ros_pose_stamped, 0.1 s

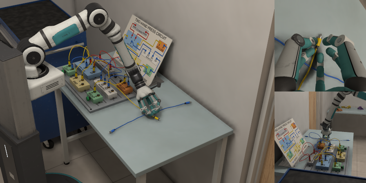R 538 -361 37, -6 -70 -71, -93 30 -22, 29, tips 0 -23 147, 21 -7 147, 13 18 146, -13 18 146, -21 -7 146. Base. Camera -770 -1561 1346, 58 59 -55, 71 -70 0
pose: {position: {x: 0.5377, y: -0.3614, z: 0.0375}, orientation: {x: 0.510, y: -0.771, z: 0.299, w: 0.237}}
gripper: {position: 0.0288}
thumb: {thumb_x: 0.0000, thumb_y: -0.0228, thumb_z: 0.1467}
index: {index_x: 0.0211, index_y: -0.0069, index_z: 0.1467}
middle: {middle_x: 0.0130, middle_y: 0.0178, middle_z: 0.1463}
ring: {ring_x: -0.0131, ring_y: 0.0180, ring_z: 0.1464}
little: {little_x: -0.0207, little_y: -0.0069, little_z: 0.1464}
base: {forward: 0.0000, left: 0.0000, turn_left: 0.000}

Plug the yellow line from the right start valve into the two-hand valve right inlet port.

pose: {position: {x: 0.5364, y: -0.3682, z: 0.0258}, orientation: {x: 0.509, y: -0.771, z: 0.298, w: 0.239}}
gripper: {position: 0.0290}
thumb: {thumb_x: 0.0000, thumb_y: -0.0229, thumb_z: 0.1461}
index: {index_x: 0.0212, index_y: -0.0071, index_z: 0.1461}
middle: {middle_x: 0.0127, middle_y: 0.0182, middle_z: 0.1462}
ring: {ring_x: -0.0137, ring_y: 0.0182, ring_z: 0.1461}
little: {little_x: -0.0212, little_y: -0.0072, little_z: 0.1464}
base: {forward: 0.0001, left: -0.0002, turn_left: 0.000}
